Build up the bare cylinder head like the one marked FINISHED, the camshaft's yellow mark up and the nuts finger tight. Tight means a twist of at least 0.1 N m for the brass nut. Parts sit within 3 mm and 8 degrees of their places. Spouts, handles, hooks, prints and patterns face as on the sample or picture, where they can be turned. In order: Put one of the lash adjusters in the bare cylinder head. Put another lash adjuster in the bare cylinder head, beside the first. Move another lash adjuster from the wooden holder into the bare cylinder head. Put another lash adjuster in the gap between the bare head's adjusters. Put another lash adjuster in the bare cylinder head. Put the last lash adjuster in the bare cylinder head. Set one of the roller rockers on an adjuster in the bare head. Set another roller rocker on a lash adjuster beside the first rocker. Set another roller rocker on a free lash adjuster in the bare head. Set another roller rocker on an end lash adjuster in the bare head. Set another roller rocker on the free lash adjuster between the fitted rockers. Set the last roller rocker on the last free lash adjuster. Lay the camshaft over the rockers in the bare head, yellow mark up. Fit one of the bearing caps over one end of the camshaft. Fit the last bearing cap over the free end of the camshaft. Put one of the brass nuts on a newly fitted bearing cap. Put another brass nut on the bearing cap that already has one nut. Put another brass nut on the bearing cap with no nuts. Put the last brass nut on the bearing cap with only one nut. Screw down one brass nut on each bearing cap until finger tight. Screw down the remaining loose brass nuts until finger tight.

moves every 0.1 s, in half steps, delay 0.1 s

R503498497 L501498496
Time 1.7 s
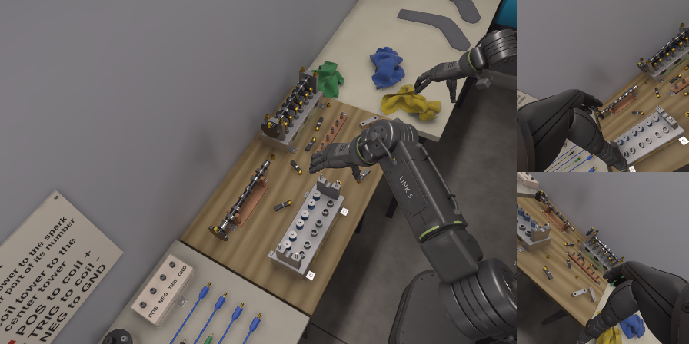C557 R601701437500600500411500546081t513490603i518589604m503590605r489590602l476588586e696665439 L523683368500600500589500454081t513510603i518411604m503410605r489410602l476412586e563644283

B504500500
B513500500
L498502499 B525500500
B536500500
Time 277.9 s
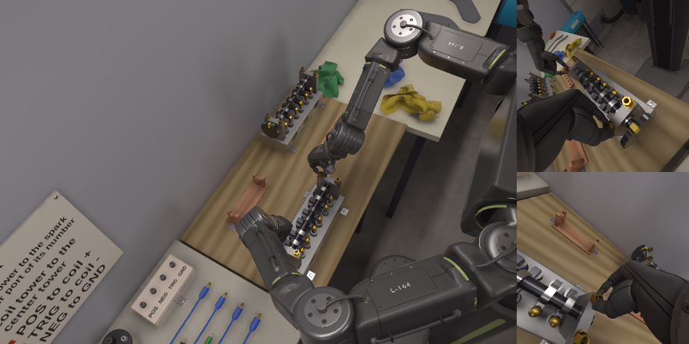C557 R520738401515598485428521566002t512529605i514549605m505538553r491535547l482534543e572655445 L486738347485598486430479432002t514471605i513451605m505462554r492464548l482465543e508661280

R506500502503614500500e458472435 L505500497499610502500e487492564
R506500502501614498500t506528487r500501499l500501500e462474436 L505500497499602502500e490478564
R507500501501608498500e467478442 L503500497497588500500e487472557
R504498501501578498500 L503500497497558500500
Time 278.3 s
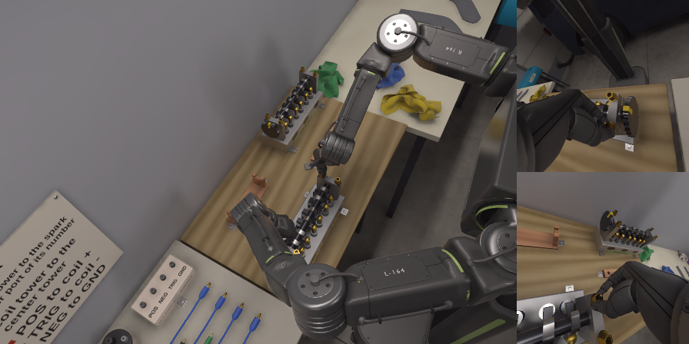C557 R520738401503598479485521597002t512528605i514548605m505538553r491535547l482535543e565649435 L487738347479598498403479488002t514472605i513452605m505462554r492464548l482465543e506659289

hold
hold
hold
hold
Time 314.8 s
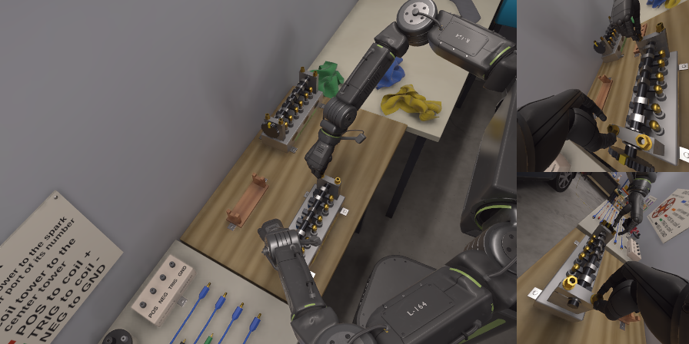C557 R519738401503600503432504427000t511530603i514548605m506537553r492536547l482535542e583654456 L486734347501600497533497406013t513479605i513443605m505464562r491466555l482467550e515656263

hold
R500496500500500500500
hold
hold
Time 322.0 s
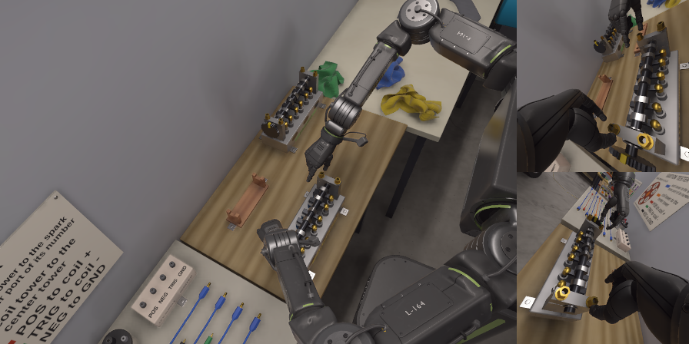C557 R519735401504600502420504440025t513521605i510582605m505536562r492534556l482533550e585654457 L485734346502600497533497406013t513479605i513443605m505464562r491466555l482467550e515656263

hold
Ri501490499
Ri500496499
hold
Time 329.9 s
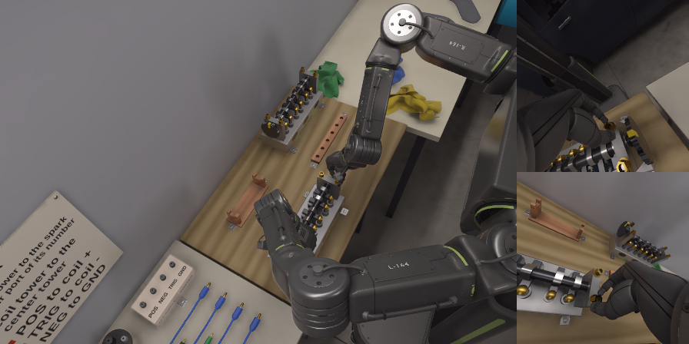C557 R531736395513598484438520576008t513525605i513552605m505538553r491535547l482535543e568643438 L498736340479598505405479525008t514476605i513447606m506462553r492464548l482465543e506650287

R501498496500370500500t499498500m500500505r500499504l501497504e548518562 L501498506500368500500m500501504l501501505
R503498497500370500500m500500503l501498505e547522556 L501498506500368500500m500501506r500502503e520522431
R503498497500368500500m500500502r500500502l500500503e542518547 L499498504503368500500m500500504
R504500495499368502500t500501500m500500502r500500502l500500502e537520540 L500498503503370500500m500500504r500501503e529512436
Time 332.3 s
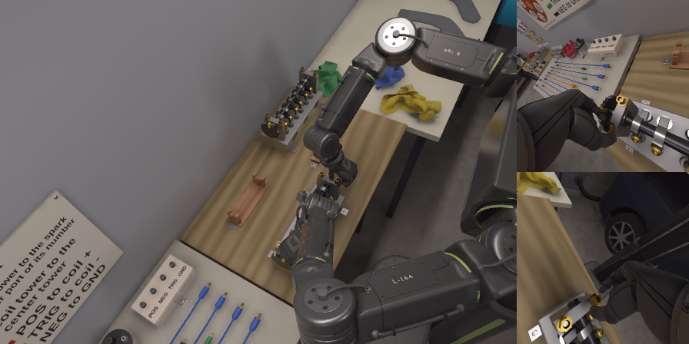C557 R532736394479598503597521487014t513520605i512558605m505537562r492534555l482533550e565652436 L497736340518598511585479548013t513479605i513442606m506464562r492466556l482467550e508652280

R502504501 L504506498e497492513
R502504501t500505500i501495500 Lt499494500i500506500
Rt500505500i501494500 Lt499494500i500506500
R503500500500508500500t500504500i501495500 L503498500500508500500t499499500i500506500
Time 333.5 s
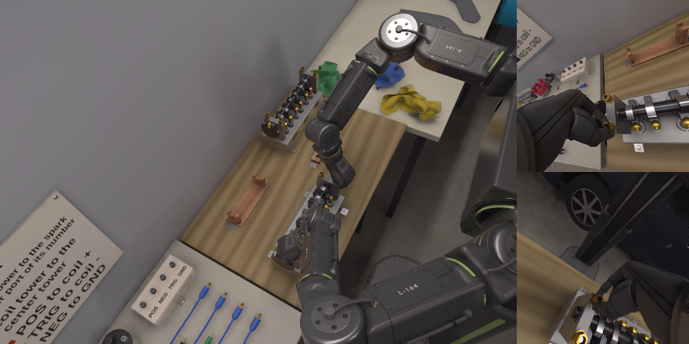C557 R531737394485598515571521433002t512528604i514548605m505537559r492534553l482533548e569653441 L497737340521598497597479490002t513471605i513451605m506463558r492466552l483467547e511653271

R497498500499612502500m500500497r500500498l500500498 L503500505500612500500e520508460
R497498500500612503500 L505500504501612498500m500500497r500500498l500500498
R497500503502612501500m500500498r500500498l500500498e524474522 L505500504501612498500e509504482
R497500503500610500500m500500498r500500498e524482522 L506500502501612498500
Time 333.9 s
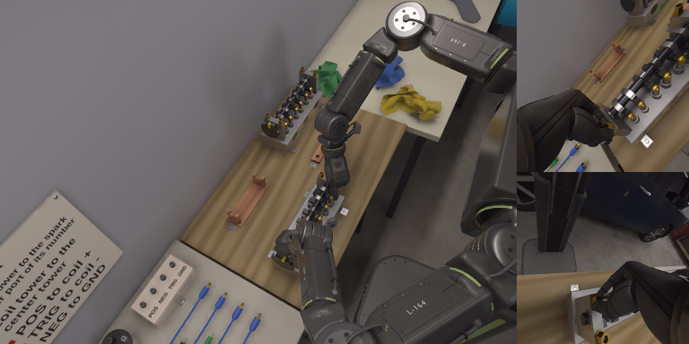C557 R531737393497598521514522403002t513528605i513548605m505537556r492533551l483533545e573648446 L497737340515598484570478432002t513471605i513451605m506463555r492467550l482467545e515655263

R499500504499610502500e522490520 L506500502500612500500m500499499r500499498l500499499e496504505
R499500504499610502500e522504523 L506500502500612500500
R500500503499612502500m500501498r500501499l500501499e522520523 L506500502500614500500
R499500504499612502500 L507500501500614500500
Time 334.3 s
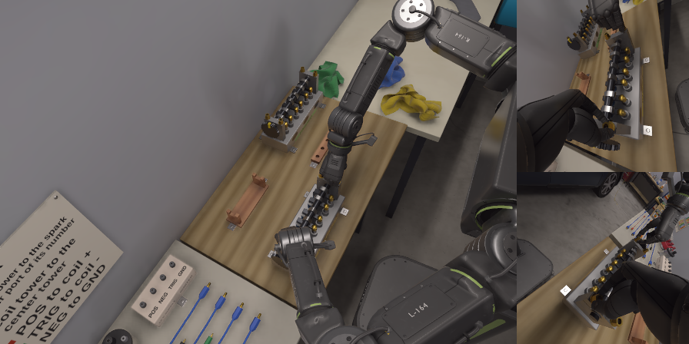C557 R531737394510598519451522415002t513528605i513548605m506537554r492533549l482533544e577646450 L497737340503598479512479403002t513471605i513451605m506463553r492466548l482466544e515655263

R501500506500612503500 L507500501500614500500r499499499l500499499
R501500506502612501500 L508500499498614499500e478510546
R501500506502614501500 L507500498498614499500
R501500506502614501500r500501499l500501500 L507500498498614499500
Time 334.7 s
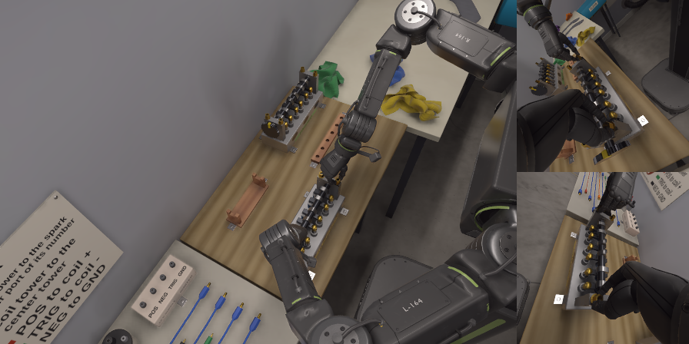C557 R531737394519598508410521463002t513528604i513549605m506538552r492534548l482534543e580652453 L497737340489598482450479416002t513471605i513451605m506462553r492465547l482465543e513658267

R503500505502614501500e480534481 L507500498498614499500e476502558
R503500505502612501500e467518468 L505500497498614499500
R505500504502612501500e453484454 L505500497498614499500e479490560
R505500504502612501500r499501499l500501499e442458438 L504500495497614500500e480480563
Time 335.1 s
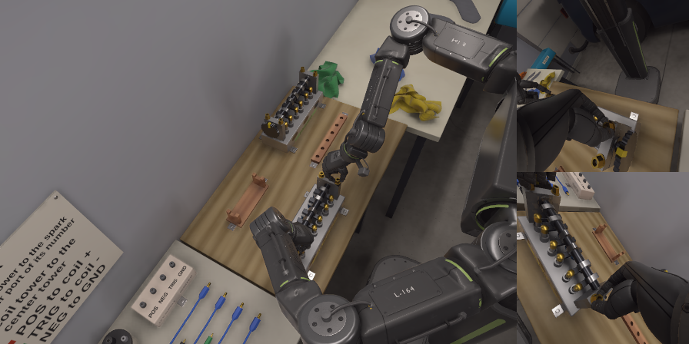C557 R531737394520598494406521527002t513528605i513548605m506538552r492535547l482535543e578657451 L498737340481598493408479466002t513471605i513451605m506462553r491465547l482465543e509658276

R505500504503612500500e440444428 L504500495497614500500e483468566
R507500503503612500500e447448426 L502500494499614502500e483464566
R506500502503606500500e456460434 L502500494497608500500e488460565
R506498502503576500500 L501498496497576500500
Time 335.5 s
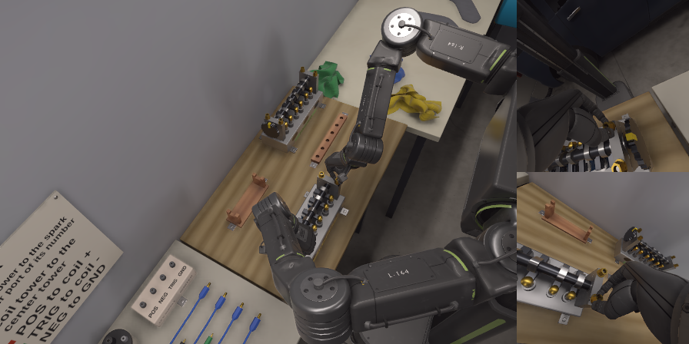C557 R531737395512598483443521579002t513528605i513548605m506538552r491536547l482536542e569649441 L498737340481598507407479530002t514472605i513451605m506462553r491465547l482465543e506654286

L501498498497540500500
hold
hold
hold
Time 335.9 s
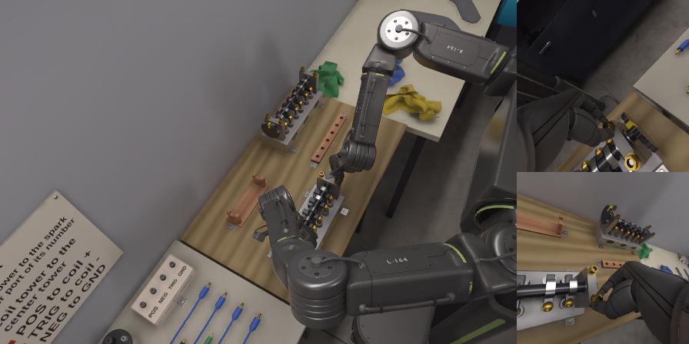C557 R531737395506598481472520594002t513528605i513548605m506538552r491536547l482536542e565647435 L498737339484598512422480559002t513471605i513451605m506462553r491465547l482465543e505650291

Rt502521492i503481492 Lt501479492i503518492r500499500
R502496501t501507498i501493498 L504496498t500493498i501506498
R502494501t500499500i499500500 L503494497t501501500i499500500r500501500
R500494500500494500500t500499500i498501500 L503494497502494501500t503502500i496498500r500501500
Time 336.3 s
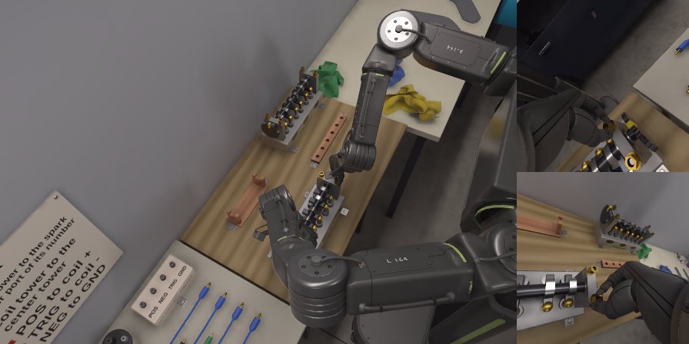C557 R531737395506598481472520594003t513528605i516548606m506538552r491536547l482536542e565647435 L498737340484598512422480560002t510471604i518452605m506462553r491464547l482465543e505650291

R500494500500458500500t500499500i499502500e507482508 L504494501502458501500t503502500i498498500e503498490
R501496498498416499500t501499499i500502499 L505496504499416502500t502502500i499498500
R500498497498386499500t500496499i499506499m500500501r500499501l500499501e528490541 L503498505499386502500t501505500i499494500m500500501r500500501l500501501e507506469
R500500497500374500500t500494500i499507500m500497503r500497503l501497502 L503498505500374500500t501506499i499492499m500501504r500500503
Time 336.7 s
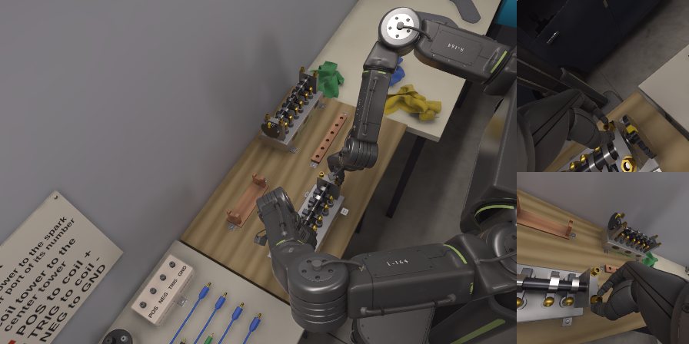C557 R531736395510598483453520586007t513525605i513550605m506538552r491536547l482536542e566645436 L498736339481598509412479542007t512475605i513449605m506462553r492465547l482465543e506650289

R500500497500372500500t500496500m500500505r500500504l500499503e543506558 L502498507500370500500t500504500i499494500m500501503r500499504l500502504
R501498496500370500500m500499507r500499504l501499505e546514558 L502498507500370500500t500501500i500498500m499501506r500501505l500501503e518526430
R503498497500370500500i500501500r500501504e547516556 L501498506500370500500m499500505r500500503l501502503
R504498495500370500500m500500504r500499504e542516547 L500498503502370501500m500500503l501500504
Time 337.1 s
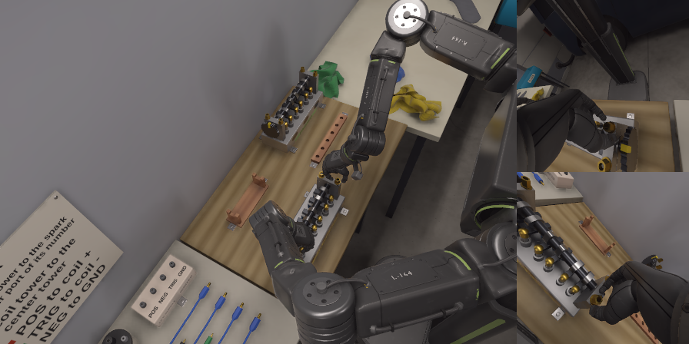C557 R530736394520598495407521530014t513520604i512557605m506537557r491535550l482534545e573645445 L498736340480598492407479470015t513480605i512442605m506464557r492465551l482467546e508651280

R504500495497370500500r500500504e535516536 L499498502502370501500m500500502r500500502e523510436
R504500495497370500500m500500502r500499502l500500501e522512523 L499498502502372501500m500500502e528512443
R503498497497372500500r500500502l500500501e513506513 L497498503502372501500l500500501e523514449
R503498497499374502500l500500501e503518505 L499498502502374501500r500500501
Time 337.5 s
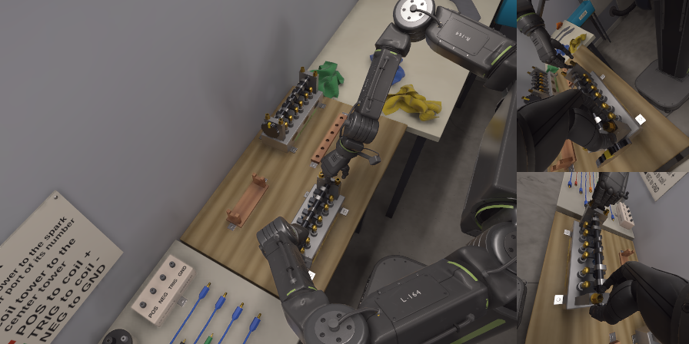C557 R531736394519597511413522456014t513520604i512558605m506537561r491534555l482533548e579647451 L497736340490598480455478413014t513479605i513442605m505464561r492466554l482467550e512654268

R503498497499374502500l500500501e500514503 L499498502502374501500r500500501e518514468
R505498497497372500500e497560503 L499498502503372500500
R507498498498370499500 L499498502502370501500
R510500498497368497500e481562485 L498498499502370501500e501512498
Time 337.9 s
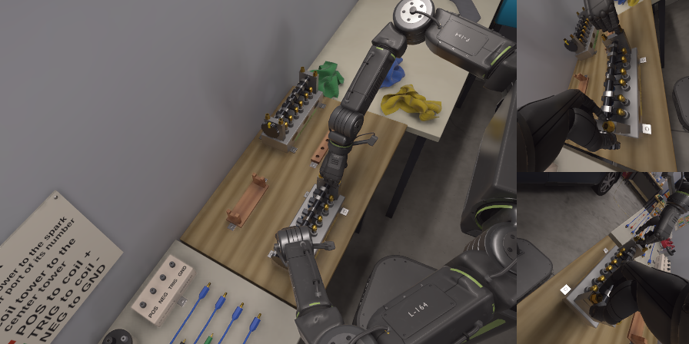C557 R531736394507597521466523409014t513520604i512558605m506536562r491534556l482533550e579651452 L497736340506597478526478406014t513479605i513442605m505464562r492466555l482467550e515656262

R510500500498368499500e471540472 L498496499500368503500
R508498499498368499500e462520459 L497496497500368503500
R507498501498368499500e457508452 L498498496500368503500
R506498502500368500500e451482443 L500498497500370503500e472508557
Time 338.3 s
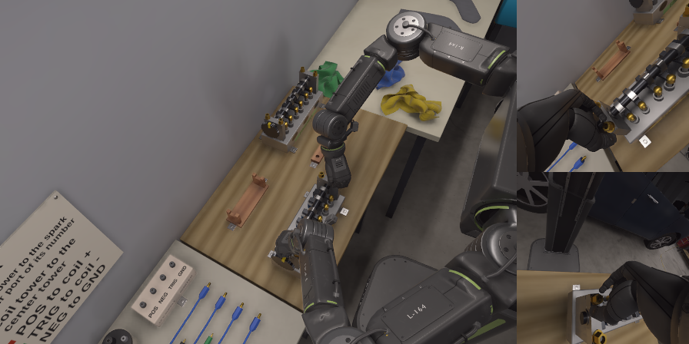C557 R531736394491598520540522411014t513520604i512558605m506536562r491534556l482533550e575659448 L497736340519597489584478451014t513479605i513442605m505464562r492466555l482467550e515659263

R506500505500370500500e448464437 L504502495499370502500e466490570
R503498505500374500500e457462439 L504498495499374502500e462464585
R503498505501410498500 L503496497497408503500e472458573
R505498504503450500500 L501496498496450502500
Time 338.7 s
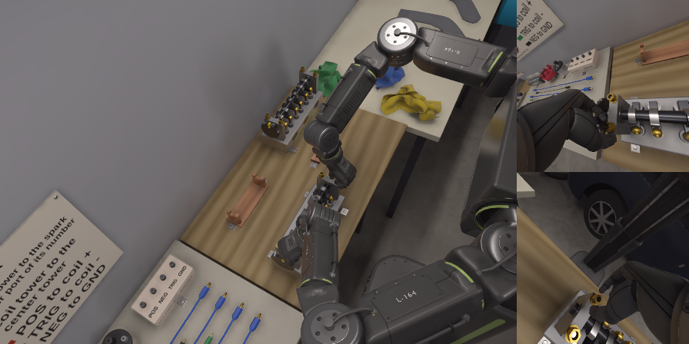C557 R531736394480598508591521464014t513520604i512558605m506536562r491534556l482533550e567655439 L497736339521598506595478523014t513479605i513442605m505464562r492466555l482467550e510657273

L503498500497482500500
hold
hold
hold
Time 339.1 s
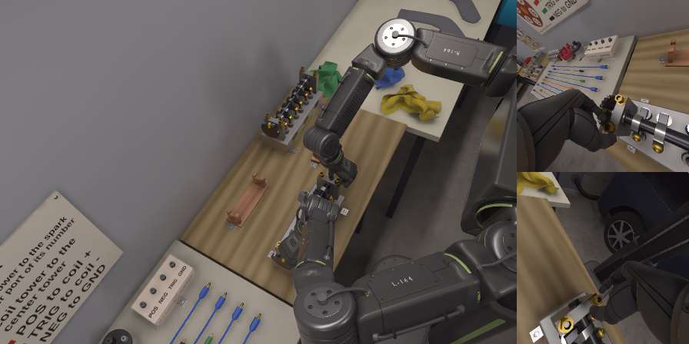C557 R532736394479598504597521485014t513520604i512558605m506536562r491534556l482533550e565653436 L497736339519598509587479544014t513479605i513442605m505464562r492466555l482467550e508654278

R500502500497500500500t500505500i500495500 L503500500t500494500i500504500
R500504500 L503502500e498492509
Ri501495500 Li500505500
R503502500500504500500t500504500i501494500 Li500505500
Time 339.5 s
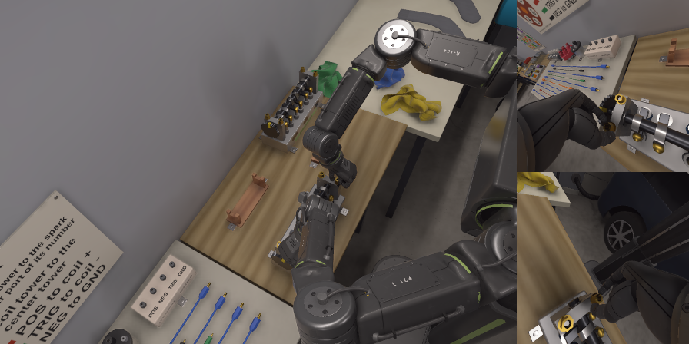C557 R531737394479598503597521485008t513524604i513554605m506536562r491534556l482533550e565654436 L497737339519598509587479544008t513475605i513445605m505464562r492466555l482467550e508653279

R503500500500510500500t500504500 L503500500502508501500t500500499i500505500
R503500500500522500500i500495500 L503500500502520501500i501505500
R503500500500538500500t500503499i500495498 L502500501500538500500i501505500
R501500498500556500500t501513495i502486494m500500499r500500498l501500499e511504519 L502500504500556500500t500489498i501509497
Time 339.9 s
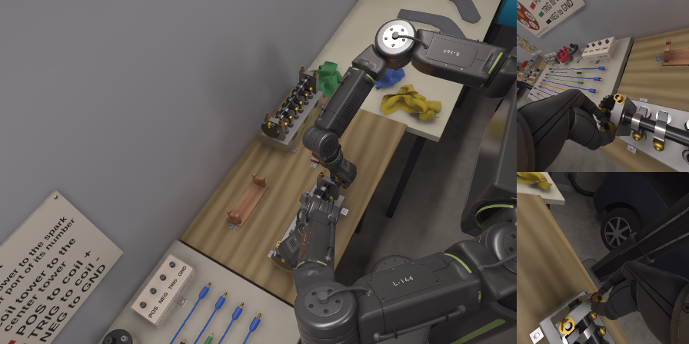C557 R531737394480598505595521477004t513527605i513550606m506536562r491534556l482533550e566654437 L497737339519598508590479537006t513475604i513450606m505464562r492466555l482467550e508652278

R501500498500578500500t503522491i505477489m500500497l501500498 L503500505500578500500t502480494i503517492m500500498r500500498l500500498
R500498497499594502500t504525489i505476488r500500497e520496529 L503498505500594500500t502476491i504521489m500500497e520516450
R500498497499606502500i505476488m500500497l500500498 L503498505500604500500r500500498l501500498e524528435
R498498499499610502500t504525489m500500497r500500498l500500498 L503498505500610500500i503521490m500500497r500500498l501499498
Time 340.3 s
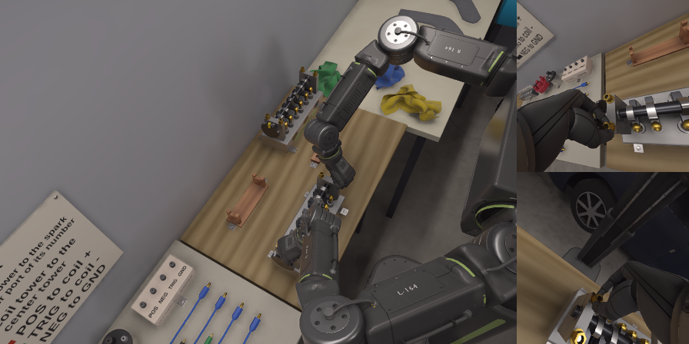C557 R531737394484598514575521437002t513528604i513548605m506536559r492534553l482533548e568655441 L497737339521598498597479493002t513472604i514452605m505464560r492466553l482467548e510652273

R498498499500610500500r500500498e528482533 L505498504502612501500t503477490i504522489m500500497r500500498e522516451
R497498500500610500500t503525489m500500497r500500498l500500498 L505498504502612501500t503475489i505524488r500500498l500500498
R497498500500610500500e520464519 L505498504502610501500m500500497r500500498l500500498e514508473
R499498502499612502500m500500497r500500498l500501498e522464518 L505498504500610500500r500500498
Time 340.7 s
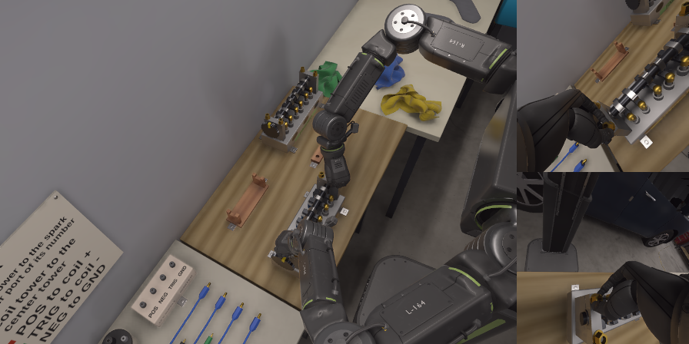C557 R531737393496598521520521404002t513528604i513548605m506537556r492534551l482533546e573651446 L497737340515598486572479434002t513472604i513452605m505463557r492466551l482466546e514656264

R499498502499612502500e520472516 L506498502500610500500m500500498r500500498l500500498
R500498503497610500500e522486520 L506498502500612500500m500500498r500500498
R500498503498610499500m500501499r500501498l500501498e522504523 L506498502501612498500
R500500503498610499500e526530529 L507498501501610498500
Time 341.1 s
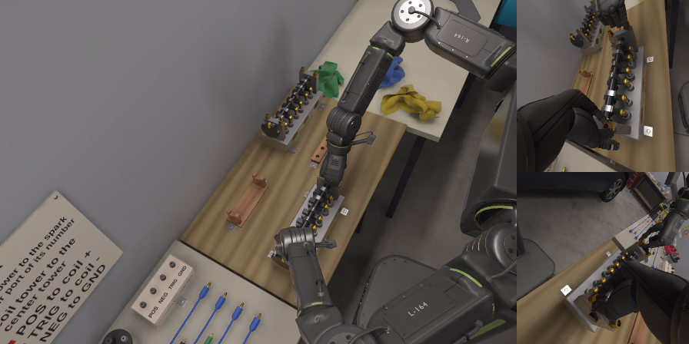C557 R531737394509598519457521412002t513528604i513548605m506537554r492534550l482534544e577646449 L497737340503598479517479404002t513471604i513451605m505463554r492466549l482467544e515655263

R500500503500612500500 L507498501501610498500i505524488m500499499r500499499l500499499
R499498504500612503500 L508498499500612500500
R499498504502614501500t505525489m500500499r500501499 L508498499500612500500
R501498506502614501500 L508498499498612499500
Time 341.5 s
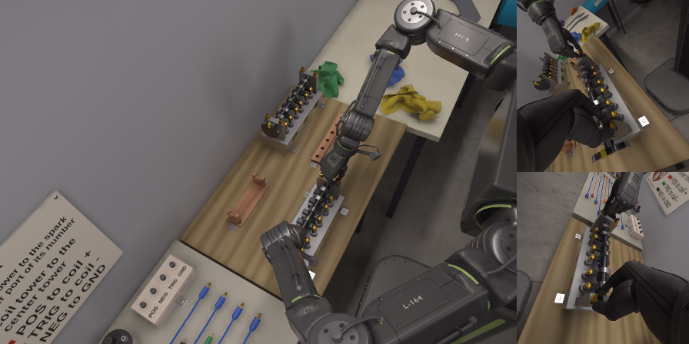C557 R530737394519598509413521456002t512528604i513548605m506538553r492534548l482535543e581651454 L497737340490598482455479413002t514471604i513451605m505462553r492465548l482466543e513655267

R502498504502614501500 L508498496498612499500t500476489r499499499l500499499
R502498504502612501500e478530480 L508498496498612499500e477504556
R502498504502612501500e466512469 L507498495500612500500e479494560
R503498503501612498500e451480453 L505498497500612500500e480492556
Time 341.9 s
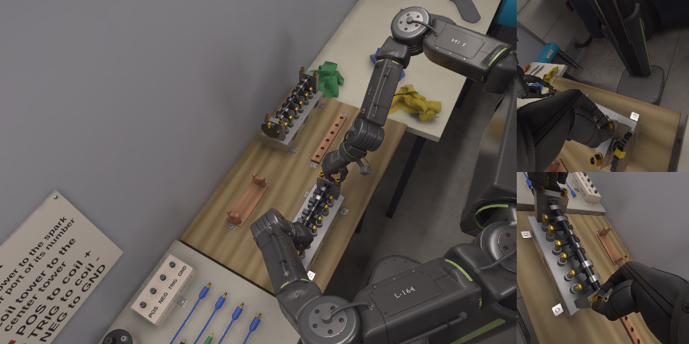C557 R530737394520598495404521520002t512528604i513548605m506538552r492535547l482535542e580659453 L498737340481598491411479460002t513472604i513452605m505462553r491464547l482465543e510658274

R505498504501612498500e443454441 L504498495500612500500e481484562
R506498502501612498500e438440427 L504498495499612502500e482478560
R506498502503612500500e442442425 L502498494499612502500e487464564
R506498502503606500500e455460435 L501498496499604502500
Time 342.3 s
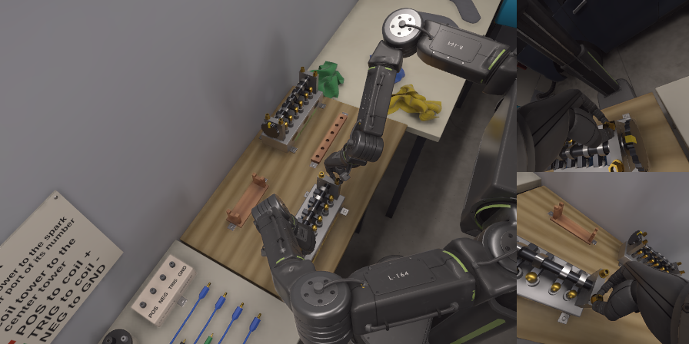C557 R531737395513598482437522574002t512528604i513548605m506538552r492535547l482535542e572653445 L498737340480598506405479523002t513472604i513452605m505462553r491464547l482465542e507655283

R504498501503576500500 L501498496497574500500
hold
R503498500501514498500
L503498500500504500500
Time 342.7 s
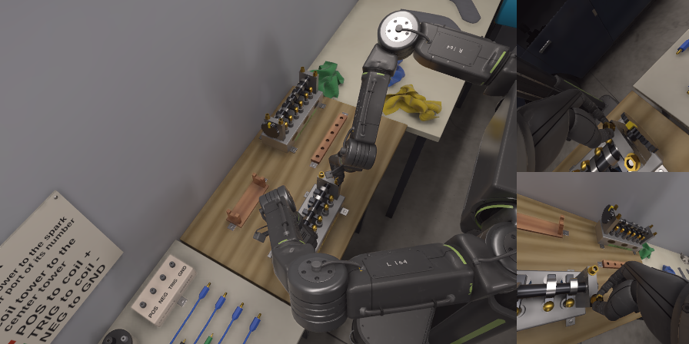C557 R531737395505598480472521594002t512528604i513548605m506538552r492535547l482535542e566648437 L498737339483598512422479559002t513472604i513452605m505462553r491464547l482465542e506652290

hold
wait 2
R500496500t503513496i502488496 L503496500t500487495i502513495
Rt499500500i500499500 Lt500499500i500501500
R500494500t500499500i500501500 L501494498t500501500i500499500
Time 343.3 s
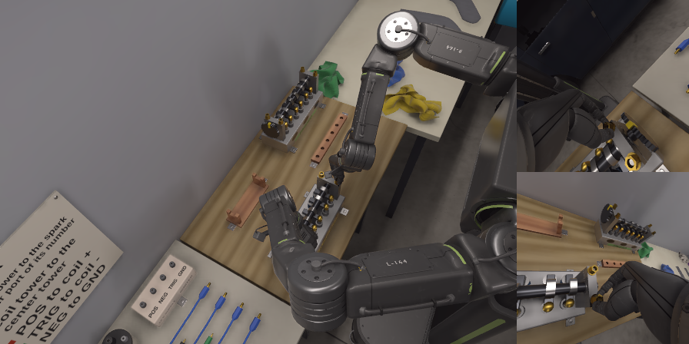C557 R531737395506598480472521594003t512528604i513549605m506538552r492535547l482535542e566648436 L498737339484598512422480560003t513472604i513451605m505462553r491464547l482465542e505652290

R502494501500494500500t500499500i500501500 L503494500500492500500t500501500i500499500
R501494498500456500500t501499499i500502499e507482508 L504494501500458500500t500501499i500498499e503500490
R501496498500414500500t501498500i500502500 L505496504502418501500t500502500i500498500
R500498497500384500500t501494500i499507500m500499504r500499503l500499503e523470526 L503498505500388503500t500506500i499493500m500500502r500500502l500501503e506504467
